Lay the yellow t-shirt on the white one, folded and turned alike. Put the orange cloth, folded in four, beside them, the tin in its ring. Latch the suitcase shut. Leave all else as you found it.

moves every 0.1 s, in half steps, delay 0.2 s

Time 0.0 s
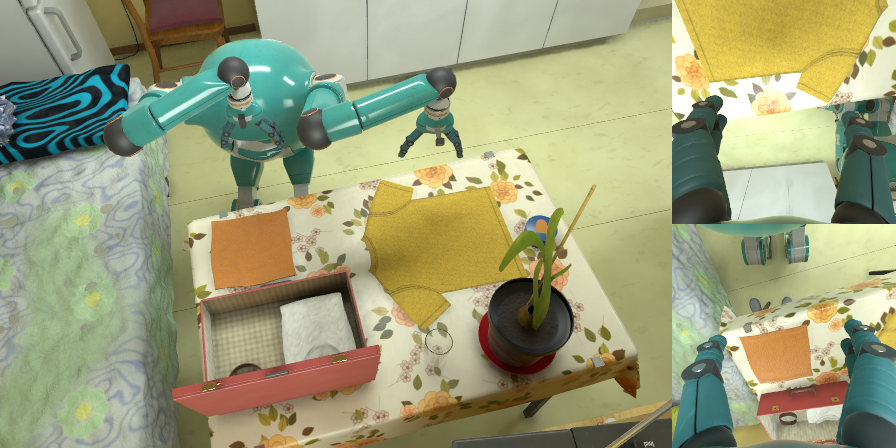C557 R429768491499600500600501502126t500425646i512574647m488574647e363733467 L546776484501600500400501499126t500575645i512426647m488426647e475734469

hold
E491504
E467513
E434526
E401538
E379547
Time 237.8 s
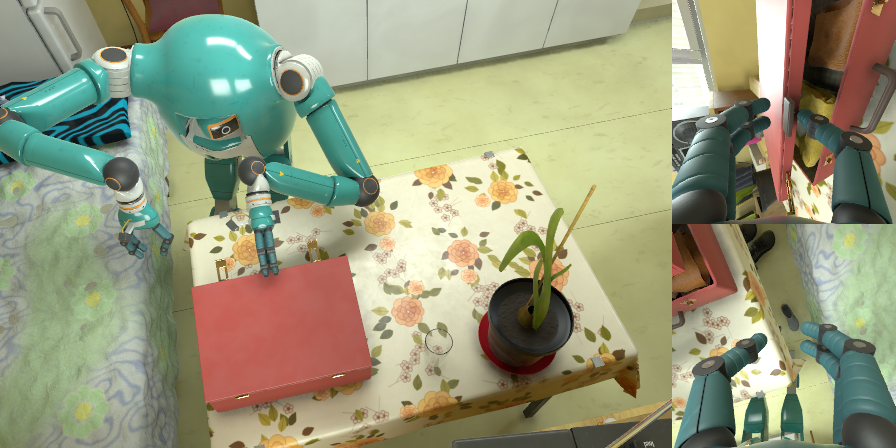C557 R374778417499598479400501507037t500472646i512526647m488526647e305712456 L446781403516550415490587549029t500524645i512477647m488477647e501788465

L499510502507508500500
L498514503509508501500
L498516503509508501500
L499518502509510501500
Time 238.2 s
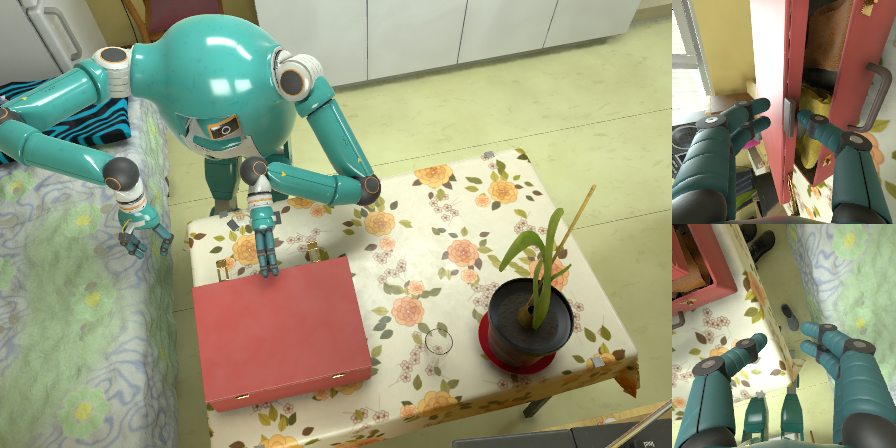C557 R374778417499598479400501507037t500472646i512526647m488526647e305712456 L445783404512554417492584553029t500524645i512477647m488477647e502788466

L501516503509510501500
L500516504509510501500t500499500e516494509
L500516504509508501500
L500514504508506502500
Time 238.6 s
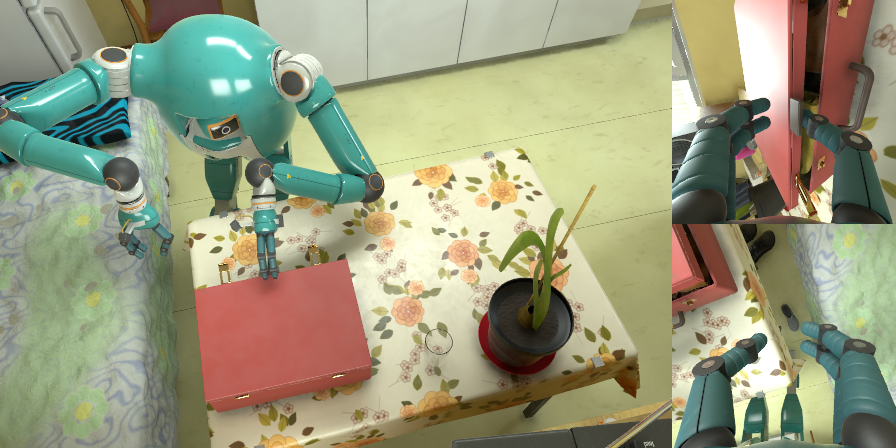C557 R374778417499598479400501507037t500472646i512526647m488526647e305712456 L445787405506559420496580559029t500523645i512477647m488477647e505788468

L500514504506506501500
L499514506504506500500
L499512506504504500500
L498512503503502499500t500499500
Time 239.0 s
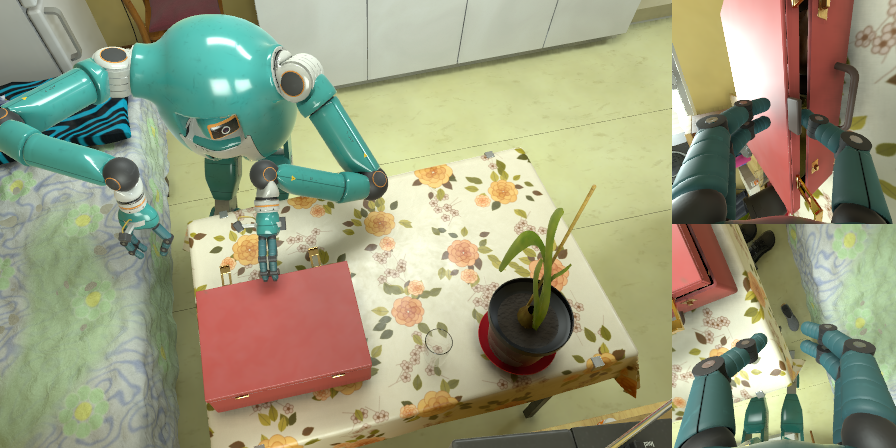C557 R374778417499598479400501507037t500472646i512526647m488526647e305712456 L445790406502563423498577563029t500524645i512477647m488477647e507788470

L499514502
L499516502
L500516500
L500514500
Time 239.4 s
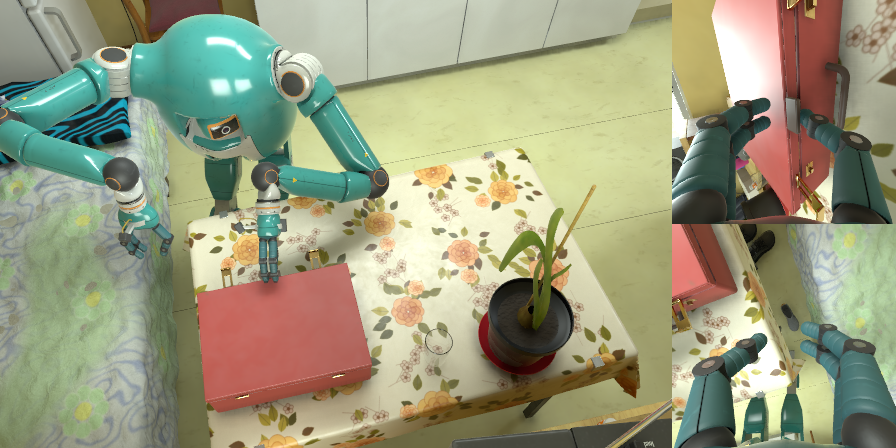C557 R374778417499598479400501507037t500472646i512526647m488526647e305712456 L445794406501564423499577564030t500524646i512477647m488477647e508789472

L500514500t500501500
hold
hold
L500500500
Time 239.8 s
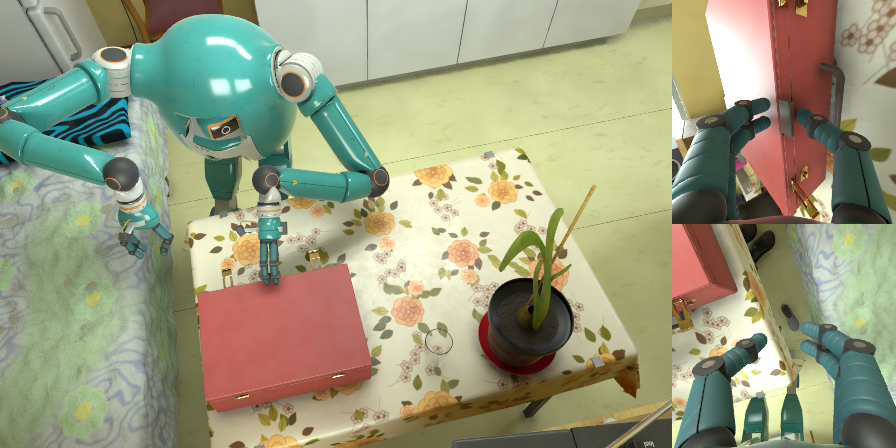C557 R374778417499598479400501507037t500472646i512526647m488526647e305712456 L445796406501564423499577564029t500524646i512477647m488477647e508790473

hold
L501500503
L499500513
L499498525
L500488528
L504478525
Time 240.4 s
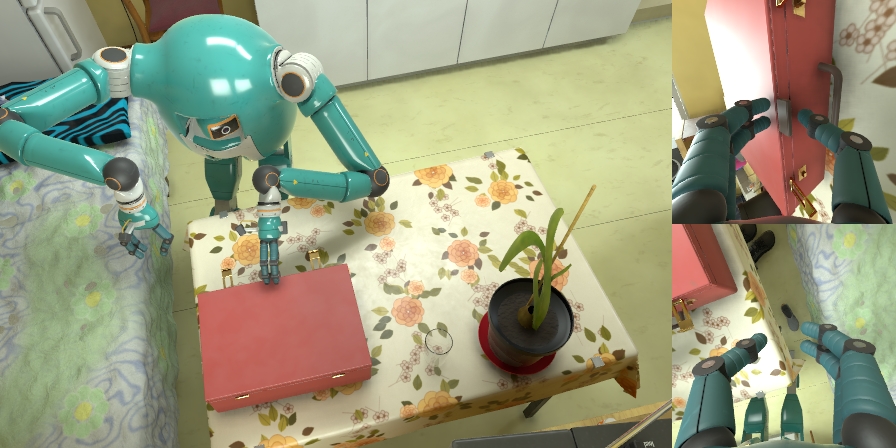C557 R374778417499598479400501507037t500472646i512526647m488526647e305712456 L445796408501564423499577564030t500524646i512477647m488477647e508791474

L505470515502498501500
L510466503506496501500e495484476
L516466500507494500500e498480476
L522466501506494501500e502482480
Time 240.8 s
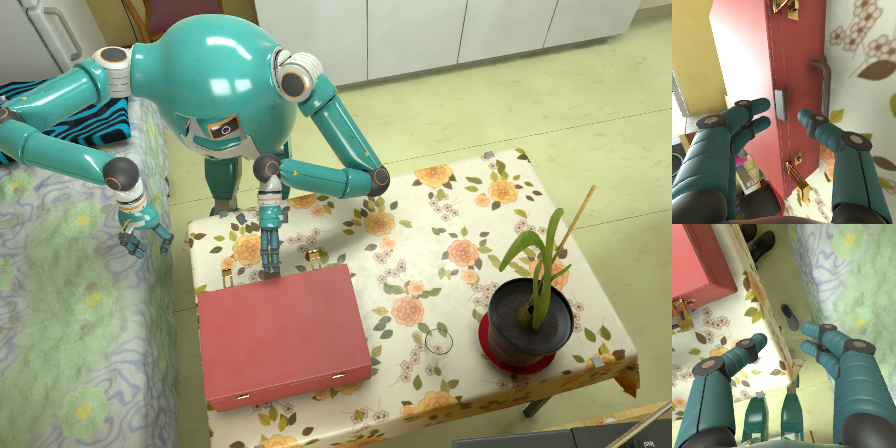C557 R374778417499598479400501507037t500472646i512526647m488526647e305712456 L446791413501565424498576565030t500524646i512477647m488477647e508789472

L529468503506494501500e510482487
R503500499 L536468502506494501500e524468491
R521498500496496500500 L543468502506494501500e544446496
R540500503493494500500 L547470502506496501500e556434503
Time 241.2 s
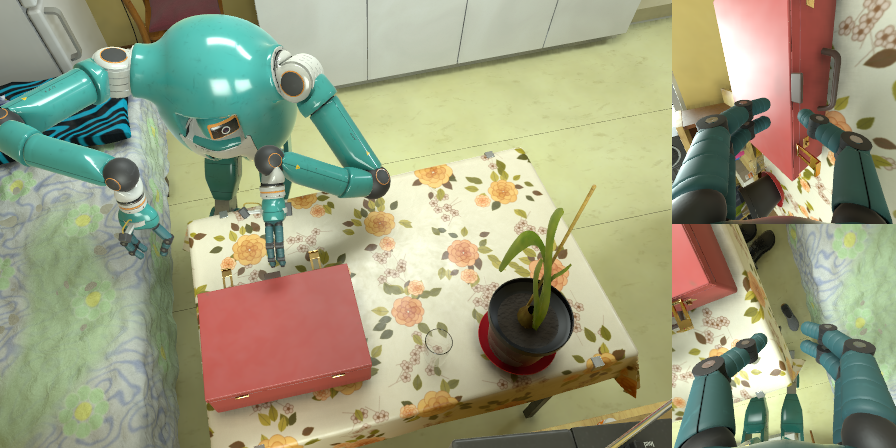C557 R374778417499598479400501507037t500472646i512526647m488526647e306712456 L451784413504569427495573568030t500524646i512477647m488477647e510783469

R549500503493494500500 L555470502506496501500e564426514
R549502503494494499500 L558472504507494500500e568420526
R547502502494494499500 L562474504507494500500e569416540
R545504503493494500500 L567476504506496501500e566416557
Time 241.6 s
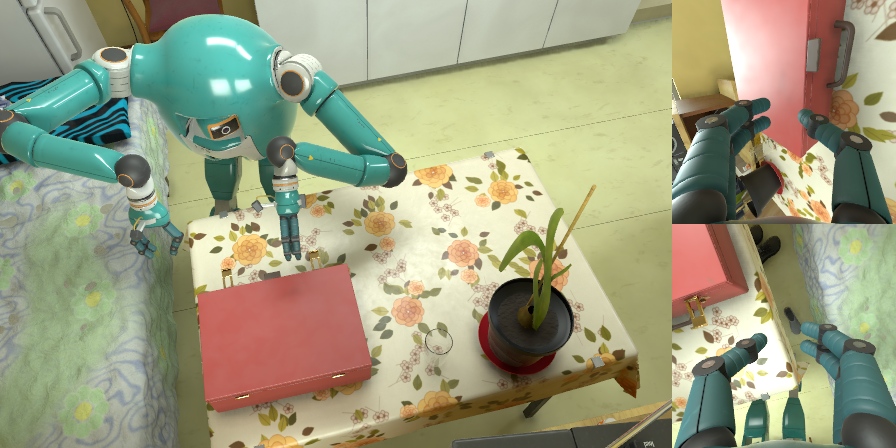C557 R382778417500597475400501503037t500472646i512526647m488526647e312712452 L463777414507572431491569572030t500524646i512477647m488477647e524767472

R545504503491492499500 L570478506506496501500e555434564
R546502501491492499500 L572478507506496501500
R544506500493494500500 L577480507506496501500
R544508500494494499500 L581482508506494501500
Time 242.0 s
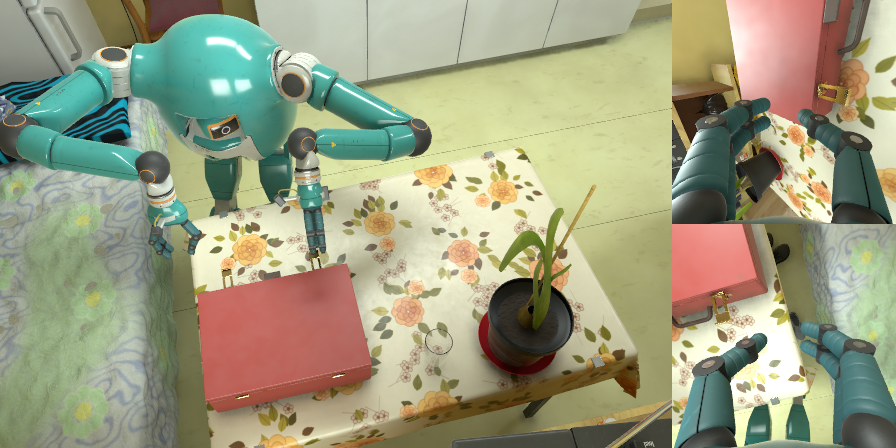C557 R393778417502595469400501497037t500472646i512526647m488526647e320712449 L478772415509575435488566574030t500524646i512477647m488477647e536753485

R544506500494494499500 L585482510507494500500
R542508499493494500500 L586484511507494500500
R542508499491492499500 L588486512504494500500
R542510499492492498500 L591488514504494500500
